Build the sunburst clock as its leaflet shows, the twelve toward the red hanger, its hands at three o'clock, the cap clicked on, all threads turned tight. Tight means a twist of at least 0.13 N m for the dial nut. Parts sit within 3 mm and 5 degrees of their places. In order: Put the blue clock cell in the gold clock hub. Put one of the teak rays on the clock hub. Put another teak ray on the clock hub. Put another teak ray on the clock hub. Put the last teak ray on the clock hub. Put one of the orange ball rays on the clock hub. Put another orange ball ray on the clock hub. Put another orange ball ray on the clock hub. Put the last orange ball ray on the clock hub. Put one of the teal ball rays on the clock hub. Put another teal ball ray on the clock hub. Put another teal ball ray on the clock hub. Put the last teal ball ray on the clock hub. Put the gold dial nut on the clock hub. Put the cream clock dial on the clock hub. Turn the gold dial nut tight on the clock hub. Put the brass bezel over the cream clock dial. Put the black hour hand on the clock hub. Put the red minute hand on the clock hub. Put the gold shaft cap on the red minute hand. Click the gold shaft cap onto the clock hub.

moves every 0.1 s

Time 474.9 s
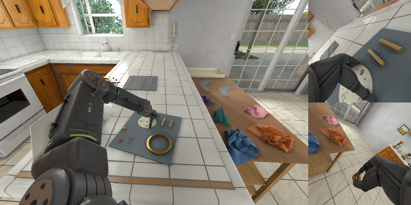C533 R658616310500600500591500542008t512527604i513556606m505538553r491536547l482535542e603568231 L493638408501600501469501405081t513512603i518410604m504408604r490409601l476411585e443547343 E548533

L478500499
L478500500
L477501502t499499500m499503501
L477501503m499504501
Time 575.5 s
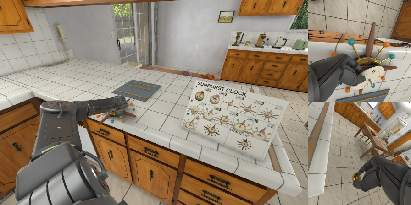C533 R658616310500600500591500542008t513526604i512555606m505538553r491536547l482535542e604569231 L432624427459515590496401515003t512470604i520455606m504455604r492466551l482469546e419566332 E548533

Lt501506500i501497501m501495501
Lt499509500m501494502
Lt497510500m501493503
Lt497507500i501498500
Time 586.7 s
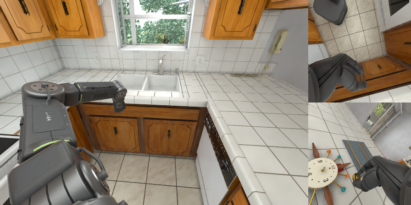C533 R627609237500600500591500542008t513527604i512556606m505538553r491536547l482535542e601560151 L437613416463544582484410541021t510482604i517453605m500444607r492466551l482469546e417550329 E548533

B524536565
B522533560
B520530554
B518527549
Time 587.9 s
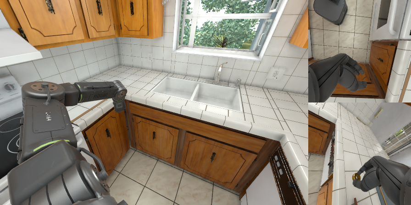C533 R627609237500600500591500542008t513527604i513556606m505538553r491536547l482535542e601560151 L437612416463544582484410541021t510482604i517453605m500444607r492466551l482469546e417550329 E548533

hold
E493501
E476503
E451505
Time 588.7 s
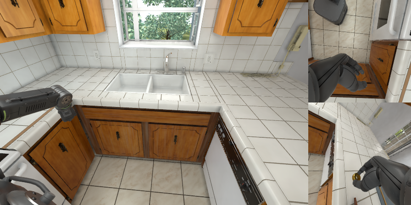C535 R616608283500600500570500571008t513527604i513556606m505538553r491536547l482535542e622560193 L375612382436544563470410533021t510482604i517453605m500444607r492466551l482469546e387549295 E527535

E338515
E331516
E331516
E338515
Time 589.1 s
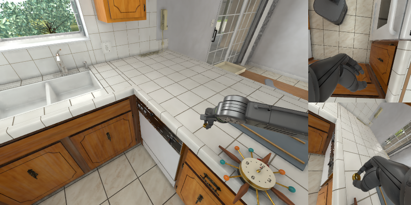C539 R543607352500600500499500600008t513527604i513556606m505538553r491536547l482535542e611558293 L303610250410544499456410502021t510482604i517453605m500444607r492466551l482469546e373548197 E482539

E351514
E371512
E395510
E424507
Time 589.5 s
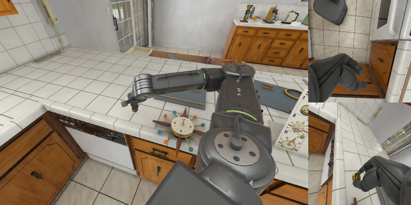C542 R467606357500600500443500582008t513527604i513556606m505538553r491536547l482535542e556557347 L326609137426544449463410477021t510482604i517453605m500444607r492466551l482469546e414547133 E447542

E454504
hold
hold
hold
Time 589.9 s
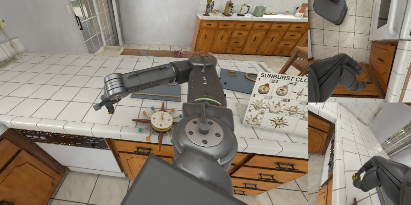C543 R448605351500600500431500572008t513527604i513556606m505538553r491536547l482535542e537557355 L343609112435544438467410471021t510482604i517453605m500444607r492466551l482469546e430547121 E438543

hold
Rt502514496
hold
R503500500
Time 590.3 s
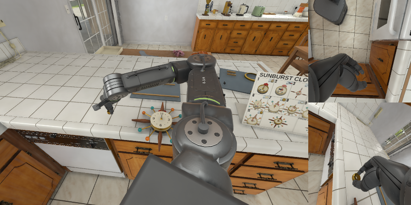C543 R447605350500600500430500572008t513526604i513555606m505538553r491536547l482535542e537557355 L343609111436544437467410471021t510482604i517453605m500444607r492466551l482469546e430547121 E438543

R515502503500504500500
R530505507500508500500t502516494i502484495
R550509513500513500500
R565513516500517500500
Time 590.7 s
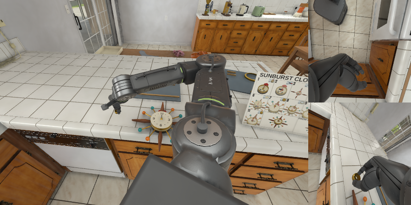C543 R457607353500600500438500578008t514526604i512555606m505538553r491536547l482535542e545556353 L343609111436544437467410471021t510482604i517453605m500444607r492466551l482469546e431547121 E438543

R575515518500519500500
R579516519500520500500t501515495
R580516520500521500500e560485457
R580516520500521499500
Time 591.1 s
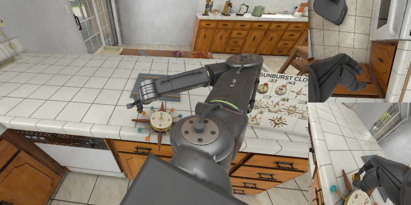C543 R482613360499600500457500590008t514526604i512555606m505538553r491536547l482535542e564551341 L343609111436544438467410471021t510482604i517453605m500444607r492466551l482469546e430546121 E438543

R577516519500521499500
R573516517500521499500
R556521513500515500500
R535525508500509500500
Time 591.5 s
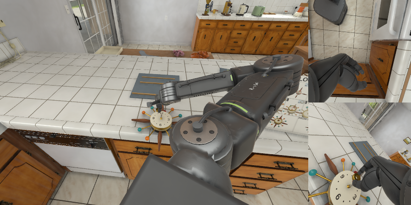C543 R503618366500600500476500597008t514526604i512555606m505538553r491536547l482535542e578546328 L343608111435544438467410471021t510482604i517453605m500444607r492466551l482469546e430547121 E438543

R517521504
hold
hold
hold
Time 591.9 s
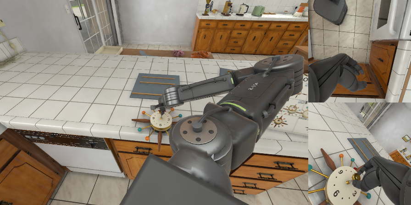C543 R506623366500600500478500598008t514526604i512555606m505538553r491536547l482535542e578546327 L343608111436544437467410471021t510482604i517453605m500444607r492466551l482469546e430547121 E438543

hold
hold
Rt500515495
hold
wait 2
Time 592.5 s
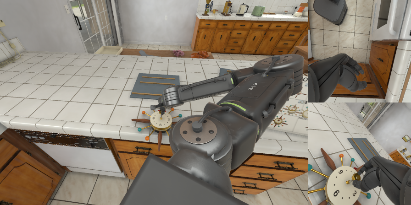C543 R506623366500600500478500598008t513526604i512555606m505538553r491536547l482535542e578546327 L343608111436544437467410471021t510482604i517453605m500444607r492466551l482469546e430547121 E438543

hold
R499500500 L500500499
hold
L500500499
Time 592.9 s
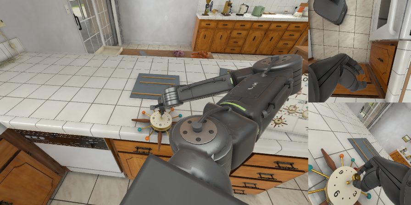C543 R506623366500600500478500598008t513526604i512555606m505538553r491536547l482535542e578546328 L343608111436544437467410471021t510482604i517453605m500444607r492466551l482469546e430547121 E438543

hold
hold
R501500499500484500500e507495491
R502500499500468500500
R502500499500456500500
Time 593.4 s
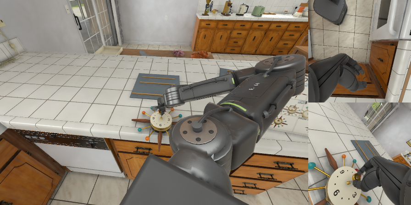C543 R506623366500600500465500594008t513526604i512555606m505538553r491536547l482535542e579545326 L343609111436544437467410471021t510482604i517453605m500444607r492466551l482469546e430547121 E438543

R502499500500452500500
R501498500500456501500
R501498501500462501500
R501498501500467501500
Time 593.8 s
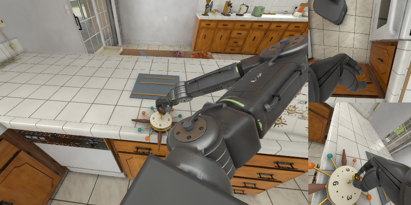C543 R506623366501600499424501565008t513526604i512555606m505538553r491536547l482535542e576533326 L342609111436544437467410471021t510482604i517453605m500444607r492466551l482469546e430547121 E438543

R501499502501469501500
R500499502501469501500
R499500501500468501500e439465527
R499500499499465501500
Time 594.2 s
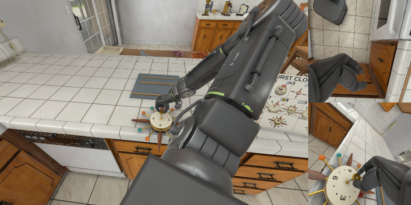C543 R506623367501600501406500535008t513526604i512555606m505538553r491536547l482535542e558517334 L343609111436544437467410471021t510482604i517453605m500444607r492466551l482469546e430547121 E438543

R500501497499459500500
R501501497499454500500
R502501498499451500500
R502500498499450500500
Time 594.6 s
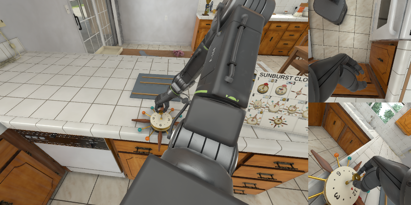C543 R505623366500600501401500486008t513526604i512555606m505538553r491536547l482535542e544515341 L343609111436544437467410471021t510482604i517453605m500444607r492466551l482469546e430547121 E438543

R503500499499450499500e472510517
R502500499499450499500
R502500499500449500500
R502500499500449500500
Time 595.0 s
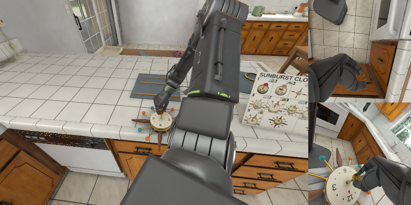C543 R506623366500600500420500440008t513526604i512555606m505538553r491536547l482535542e536518345 L343609111436544437467410471021t510482604i517453605m500444607r492466551l482469546e430547121 E438543

R502500500500450500500e477511511
R502500500500457500500
R501500500500472500500
hold
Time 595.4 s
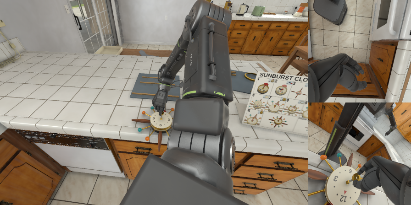C543 R506623366500600500465500406008t513526604i512555606m505538553r491536547l482535542e530521348 L343609111436544437467410471021t510482604i517453605m500444607r492466551l482469546e430547121 E438543

hold
L502499499
hold
hold
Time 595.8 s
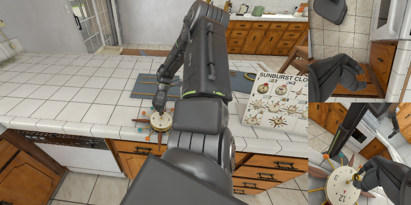C543 R506623366500600500469500405008t513526604i512555606m505538553r491536547l482535542e529521349 L343609111436544437467410471021t510482604i517453605m500444607r492466551l482469546e430547121 E438543

R501501500
R502504500
R502506500
R502507500
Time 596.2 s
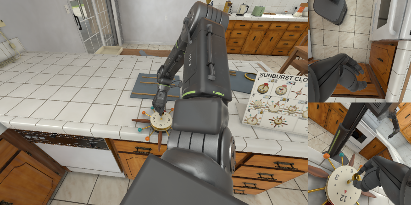C543 R506625366500600500468500405008t513526604i512555606m505538553r491536547l482535542e529522349 L343609111436544437467410471021t510482604i517453605m500444607r492466551l482469546e430547121 E438543

R502507500
R501507500
R501507500
R501507500
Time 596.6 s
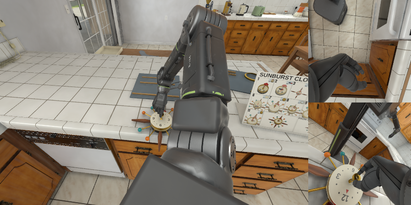C543 R506627366500600500468500405008t513526604i512555606m505538553r491536547l482535542e530524350 L343609111436544437467410471021t510482604i517453605m500444607r492466551l482469546e430547121 E438543

R501507499
R501507499500500500500
R501507499
R501507500
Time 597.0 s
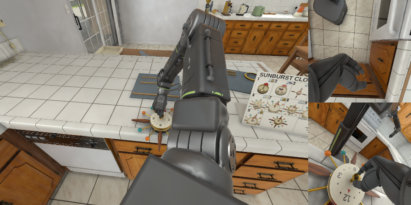C543 R506630366500600500468500405008t513526604i512555606m505538553r491536547l482535542e530526351 L343609111436544437467410471021t510482604i517453605m500444607r492466551l482469546e430547121 E438543

R501507500
R501507500
R501507500
R501507500
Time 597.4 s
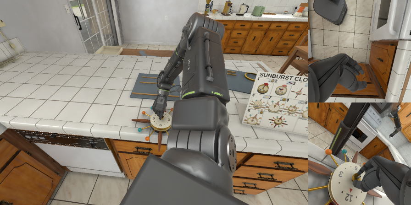C543 R506632366500600500468500405008t513526604i512555606m505538553r491536547l482535542e530528351 L343609111436544437467410471021t510482604i517453605m500444607r492466551l482469546e430547121 E438543

R501507499
R501506499
R501504499
hold
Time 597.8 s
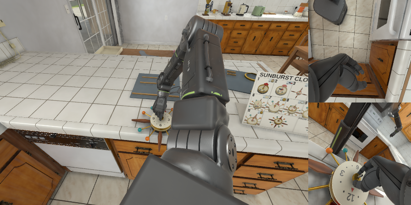C543 R506634366500600500468500405008t513526604i512555606m505538553r491536547l482535542e530530352 L343609111436544437467410471021t510482604i517453605m500444607r492466551l482469546e430547121 E438543

R501501499
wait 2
R501500499500523500500
R501499498500546500500t501514496i502486496
R501499498500565500500e527485488
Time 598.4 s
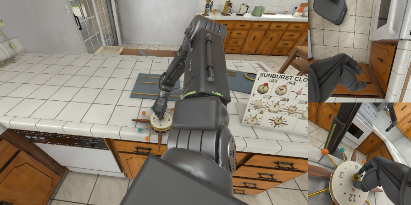C543 R506634366500600500450500413008t512525604i513554606m505538553r491536547l482535542e533529351 L343609111436544437467410471021t510482604i517453605m500444607r492466551l482469546e430547121 E438543

R501499499500572500500t502514496i502487496
R501499500500574500500t502514496i502489497
R501500500500572500500
R502500499499558500500
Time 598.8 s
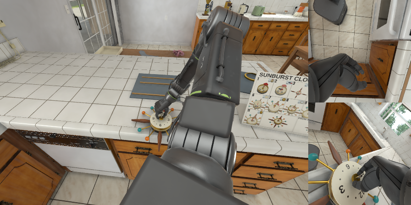C543 R506634366500600501406500466009t513524604i513554606m505538553r491536547l482535542e543524346 L343609111435544437467410471021t510482604i517453605m500444607r492466551l482469546e430547121 E438543

R502500499499541500500
R502500499499527500500
R501500499500521500500
R501500500500519500500e520505491
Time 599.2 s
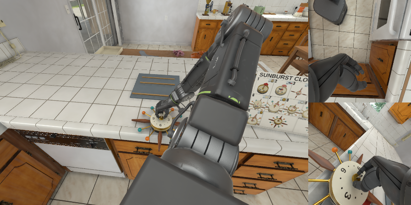C543 R506634366500600500401500516009t512524604i513554606m505538553r491536547l482535542e553524342 L343609111436544437467410471021t510482604i517453605m500444607r492466551l482469546e430547121 E438543

R502500500500518500500
R502499500500518500500
R502500500500517500500t504514496
R501500499499513500500
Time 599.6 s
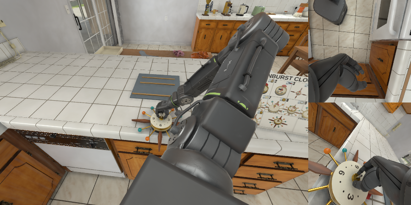C543 R507634366500600500406500534009t512525604i513554606m505538553r491536547l482535542e563528337 L343609111436544437467410471021t510482604i517453605m500444607r492466551l482469546e430547121 E438543

hold
hold
R500500499
hold
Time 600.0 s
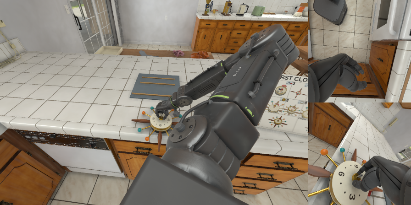C543 R506634366500600499409501542009t513525604i513555606m505538553r491536547l482535542e568532334 L343609111436544437467410471021t510482604i517453605m500444607r492466551l482469546e430547121 E438543

hold
hold
Rt502507498i501493498
R501500500501499501500t500501500i500499500
R501499500501495501500t500499500i500501500
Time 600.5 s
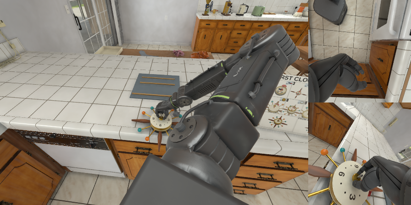C543 R506634366500600499409501542009t513525604i513555606m505538553r491536547l482535542e568533334 L343609111436544437467410471021t510482604i517453605m500444607r492466551l482469546e430547121 E438543

R501499500501490500500t500498500i500502500
R500500499500490500500t500498500i500502500
R499501499t500497500i500502500
Rt500496500i500503500m500499503r500499502l500500502
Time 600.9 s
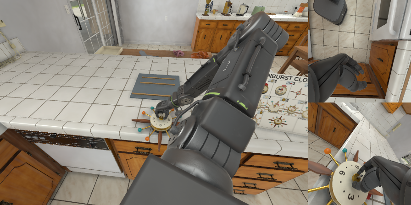C543 R506634366500600500406500533013t513522605i513558606m505538553r491536547l482535542e560526339 L343609111436544437467410471021t510482604i517453605m500444607r492466551l482469546e430547121 E438543

Ri500502499m500499506r500497503l500499503
Rm500499507r500498505l501498505
Rr500499503l500499503
Rt500506500i500495500m500500505r500500506l501499505
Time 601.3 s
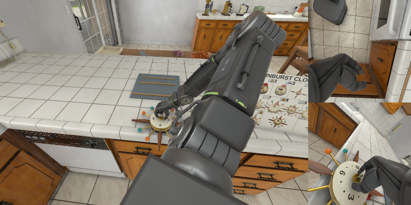C543 R506634366500600500405500532016t513519604i513560605m505536559r491533551l482533547e559526339 L343609111436544437467410471021t510482604i517453605m500444607r492466551l482469546e430547121 E438543

Rt500505500i500496500r500500504
Rt500505500i500496500
Rt500499500i500495500
Rt500499500
Rt500502499i500498499
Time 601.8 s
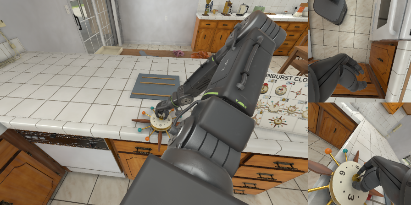C543 R506634366500600500405500532011t513522605i513555606m506536563r491533555l482533550e559526339 L343609111436544437467410471021t510482604i517453605m500444607r492466551l482469546e430547121 E438543

Rt501508498i501494498m500500499r500500499l500500499
Rt501512497i502490497m500500497r500500497l500500498
R502499501500503500500t501512497i502489497l501500498
R502499501500506500500m500500497l501500498
R502499501500510500500m500500497r500500498l501500498
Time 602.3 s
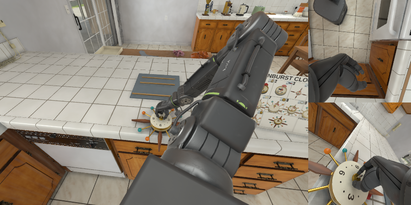C543 R506634366500600500406500535009t513524604i514555605m506536560r491533553l482533548e561527338 L343609111436544437467410471021t510482604i517453605m500444607r492466551l482469546e430547121 E438543

R501500499500511500500t500511497i501489497r500500498
R501500498499512500500m500500497r500500498l500500498
R500500498499512500500
R500500499500513500500m500500497r500500498l500500498
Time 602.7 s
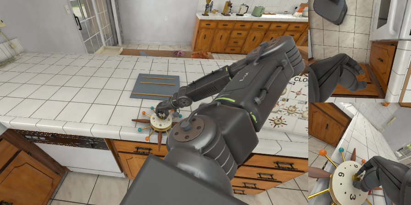C543 R507634366500600500412500547008t512525604i513555605m506536556r492533551l482533546e574539331 L343609111436544437467410471021t510482604i517453605m500444607r492466551l482469546e430547121 E438543

R500500499500513500500
R500500500500512500500e512519489
R500500500500508500500t502510497i501488496m500501498r500501498l500501499
hold
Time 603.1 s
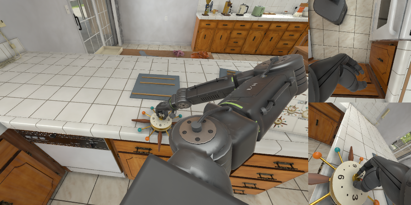C543 R506634366500600500418500558008t511525604i513555605m506537554r492533549l482533544e579546326 L343609111436544437467410471021t510482604i517453605m500444607r492466551l482469546e430547121 E438543

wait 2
Rt503511497i502490497r500501499l500501499
Rt501510497r500500501l500501500
Rt500502499i500498499m500500501l500500501
Rt500495500i500505500m500500502r500499502l500499502
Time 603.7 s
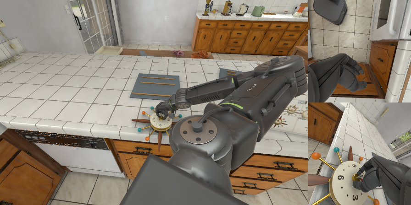C543 R506634366500600500419500559009t512524604i513555605m506537553r492534548l482535544e579547326 L343609111436544437467410471021t510482604i517453605m500444607r492466551l482469546e430547121 E438543

Rt498496500i502504500m500500503r500499502l500499502
Rt493498500i507502500r500499502l501499502
Rt488503500i511497500m500500502r500500502
Rt487506500i512494500l501500502
